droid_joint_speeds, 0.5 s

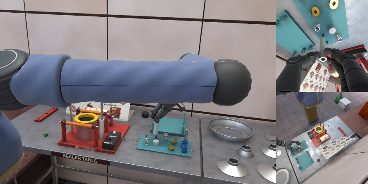R joints 115 83 -120 103 -60 21 -36, 689 -570 140, 26 44 -86, -86 50 0, 11, tips 0 -17 176, 15 16 178, -15 17 178. Torso joints 610. Base. Camera -452 -700 659, 93 20 -32, 22 -97 4

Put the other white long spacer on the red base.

[0.28, -0.06, 0.13, 0.08, -0.37, 0.12, 0.05, 1.00, 0.000, 0.000, 0.000, 0.000, 0.000, 0.000, 0.000, 0.000, 0.000, 0.002, 0.000, 0.000, 0.000]
